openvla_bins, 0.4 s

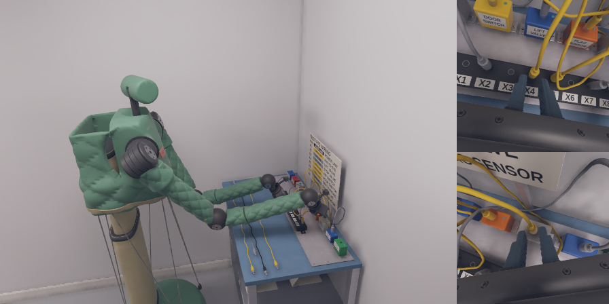R 517 340 1608, 53 55 64, 61 27 -74, 20. L 370 306 1792, 66 65 37, 10 41 -91, 21. Base. Camera 1135, -7 -90 -42

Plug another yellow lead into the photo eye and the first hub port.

104 106 104 92 142 74 47 93 109 127 170 150 68 48 128 128 128
